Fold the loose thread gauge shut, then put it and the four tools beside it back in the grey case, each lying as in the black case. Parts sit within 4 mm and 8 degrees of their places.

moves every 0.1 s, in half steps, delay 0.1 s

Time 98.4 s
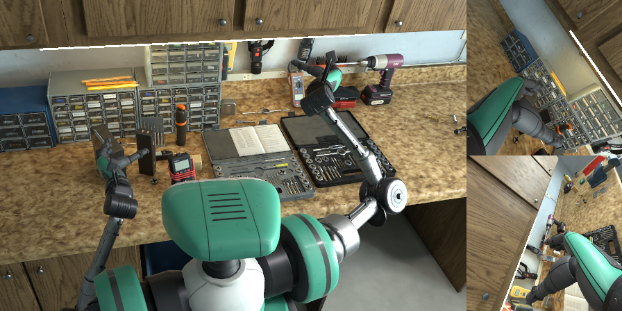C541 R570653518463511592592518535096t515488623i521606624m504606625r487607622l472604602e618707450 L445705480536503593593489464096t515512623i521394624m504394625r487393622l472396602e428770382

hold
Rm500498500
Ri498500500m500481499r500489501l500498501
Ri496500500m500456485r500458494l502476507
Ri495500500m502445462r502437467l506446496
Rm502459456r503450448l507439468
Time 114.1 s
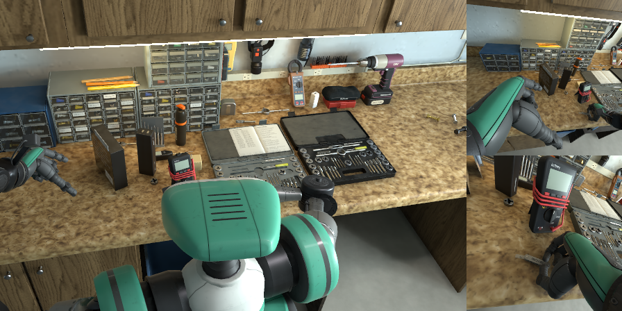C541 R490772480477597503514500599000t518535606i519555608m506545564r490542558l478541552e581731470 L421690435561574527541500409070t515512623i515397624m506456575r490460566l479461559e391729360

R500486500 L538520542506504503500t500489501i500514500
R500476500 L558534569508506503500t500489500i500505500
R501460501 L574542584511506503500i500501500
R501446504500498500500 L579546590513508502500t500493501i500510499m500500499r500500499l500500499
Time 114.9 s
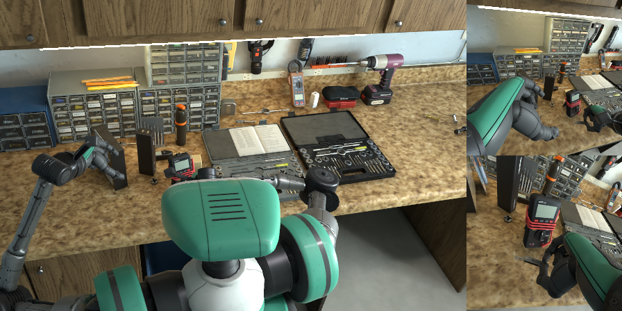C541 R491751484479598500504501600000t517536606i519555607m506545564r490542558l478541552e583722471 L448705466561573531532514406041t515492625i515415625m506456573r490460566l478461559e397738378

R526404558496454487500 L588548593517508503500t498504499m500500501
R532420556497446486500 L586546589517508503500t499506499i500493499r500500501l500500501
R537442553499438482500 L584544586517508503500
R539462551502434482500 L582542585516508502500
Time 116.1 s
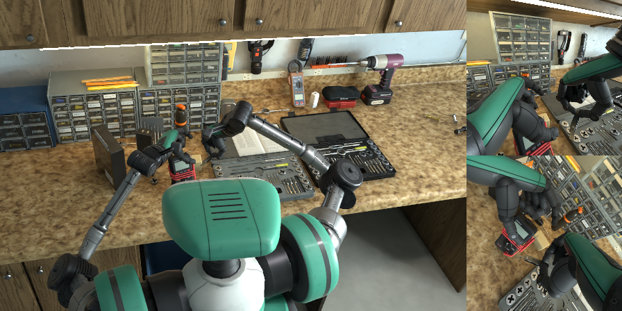C541 R505732507505600493436509576000t517536606i519555608m506545564r490542557l478541552e594714468 L489726508564567539516538409047t515496624i515410624m506456574r490460566l478461560e423749405

hold
hold
L500500500
L507500499500498497500
L516502499499492493500
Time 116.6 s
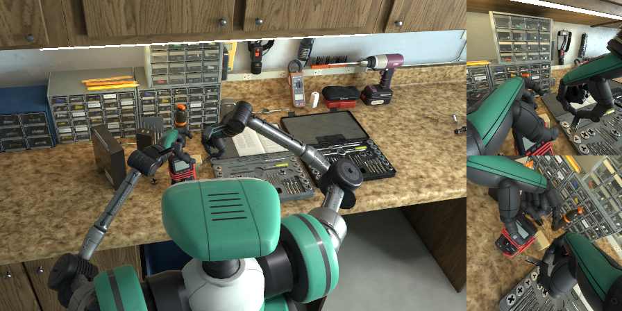C541 R505732506505600493436508576000t517536606i519555608m506545564r490542557l478541552e594714468 L488726509563566540517538409047t515496624i515410624m506456574r490460566l478461560e423750405

L518504493499488490500
L514502486499488493500
L512500478500484497500
L510498473497474500500
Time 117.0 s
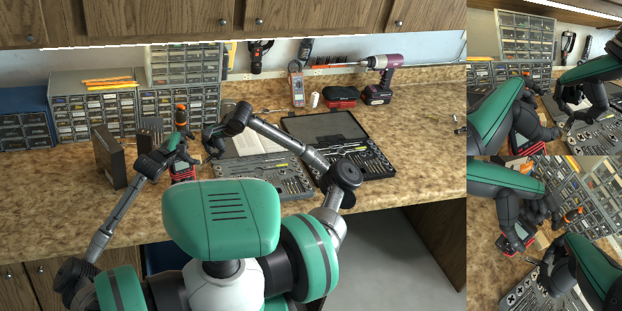C541 R505732507505600493436508576000t517536606i519555608m506545564r490542557l478541552e594714468 L491727507564563544526536410047t515496624i515410624m506456574r490460566l478461560e427754404

L514498475497462500500e524512505
L519496479496452501500e520492520
L521498488497444503500e522472537
L521498499497440503500e543470550
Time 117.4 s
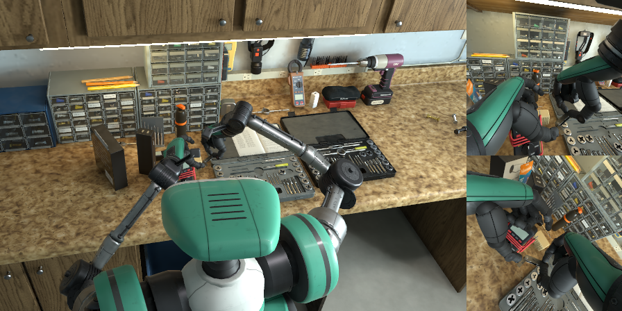C541 R505732506505600493436508576000t517536606i519555608m506545564r490542557l478541552e594713468 L494727503547565560553534422047t515496624i515410624m506456574r490460566l478461560e431753407

L515498507499446501500e557476547
L510498510499458501500e553484538
L503498509499472501500
L500500506499482501500
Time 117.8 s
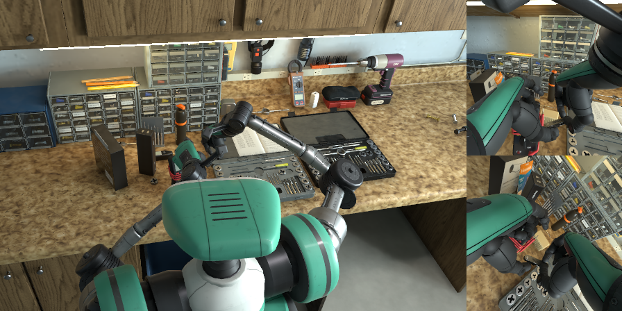C541 R506732507505600493436509576000t518536606i519555608m506545564r490542557l478541552e594714468 L495726505526565571574534441047t515496624i515410624m506456574r490460566l478461560e440750415

L497498503499488501500
hold
L501498499500502500500t499499500
L504500496500512500500
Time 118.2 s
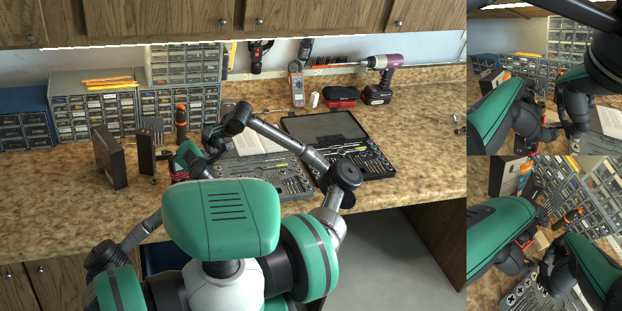C541 R505732507505600493436508576000t518536606i519555608m506545564r490542557l478541552e594714468 L495726505522566572576534445048t515497624i515410624m506456574r490460566l478461560e442749416

L506500492500518500500t499498499
L507500490501520499500t499499500
L506500492501516499500t501500500
hold
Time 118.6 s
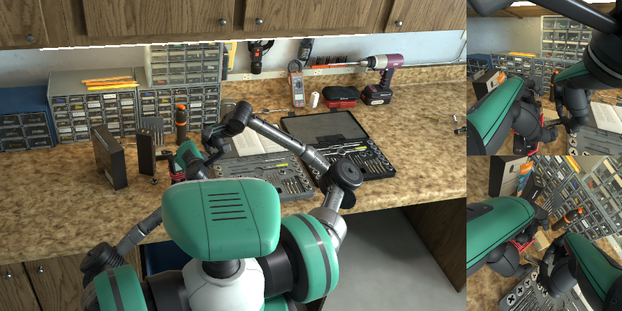C541 R505732506505600493436508576000t518536606i519555608m506545564r490542557l478541552e594714468 L496726503531566569570534437047t514495623i515410624m506456574r490460566l478461560e439751413

L501498499
hold
hold
R504502504500502500500 L496498496500504500500
R510506513500508500500 L486496488496510499500
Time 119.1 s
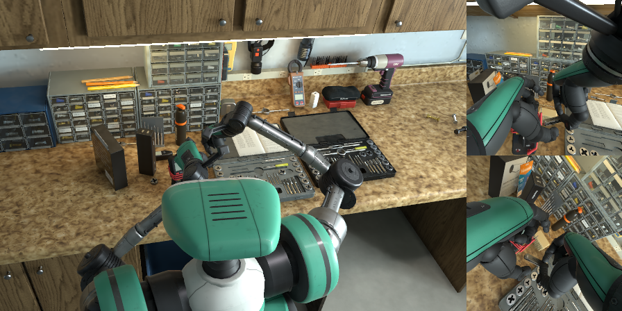C541 R505732506505600493436508576000t518536606i519555608m506545564r490542557l478541552e594714468 L497726503532565568568534435047t515496623i515410624m506456574r490460566l478461560e438751413

R525522534499524501500 L464494477490526496500e440496472
R542540554500538503500 L443492464485542493500e409490455
R558558566501548504500 L426492452479556493500e395488438
R567568563501548504500t500503498i501496498 L423494447475564491500
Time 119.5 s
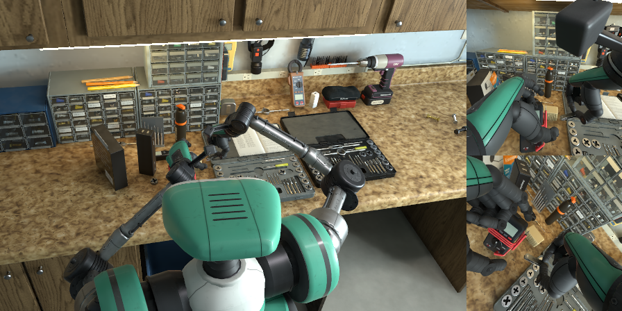C541 R511738514502600492451508587000t518536606i519555608m506545564r490542557l478541552e598716466 L489725497547569555554526420047t515496623i515410624m506456574r490460566l478461560e424750405

R571574556501540504500e540512475 L424488445475566494500
R571576548500530503500 L427482445476564495500
R570574541501520501500 L431474447476562498500
R565570532501514501500 L438472451477556500500
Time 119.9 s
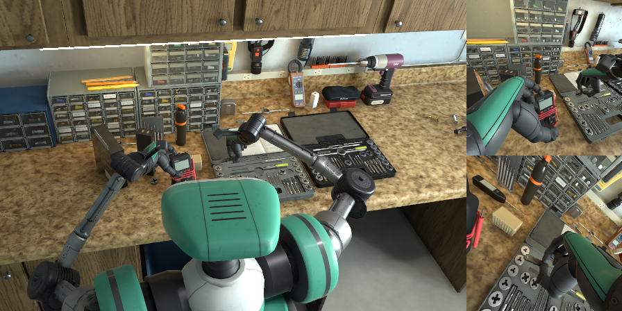C541 R525752525498600492475507596000t518536606i519554608m506545564r490542557l478541552e605718461 L475723485565573518515510402047t515496623i515410624m506456574r490460566l478461560e411745396

R545550520 L457476464484542501500
R524528510 L476486478492524500500
R508508503 L489494491
L494498497497504500500
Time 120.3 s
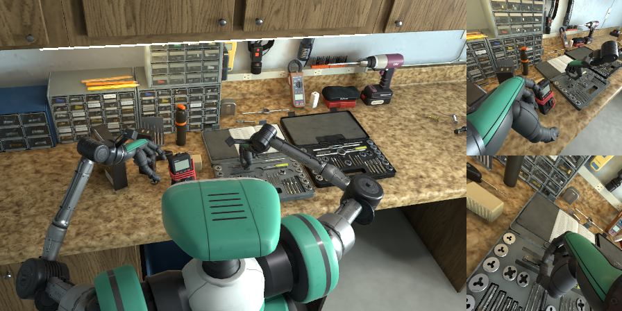C541 R533761529497600493479506597000t518536606i519554608m506545564r490542557l478541552e609720458 L468720478567574495491501400047t515496623i515410624m506456574r490460566l478461560e409741397

hold
hold
hold
R501500501503504497500
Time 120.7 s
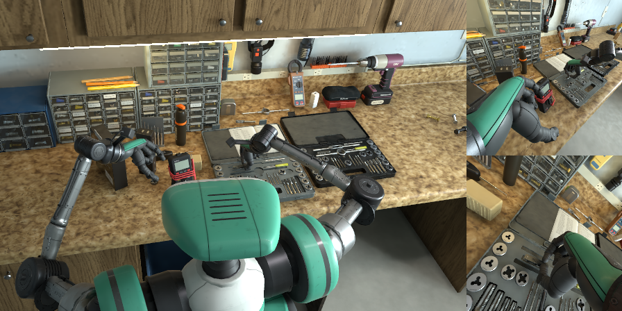C541 R533761529497600493479506598000t518536606i519554608m506545564r490542557l478541552e609720458 L468720478567574493490500401047t515496623i515410624m506456574r490460566l478461560e409741397

R501502504507512493500
R501504504510514493500
R499508501
R500512500501502499500
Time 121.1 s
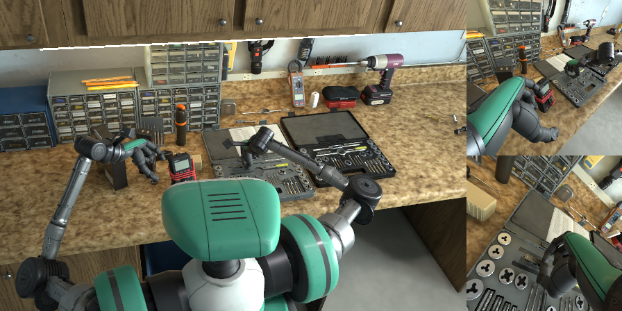C541 R534762530500600498486502599000t518536606i519554608m506545564r490542557l478541552e608720459 L467720478567574493490500401047t515496623i515410624m506456574r490460566l478461560e409741397

R500510500
R501510499
R499510499
R499510499
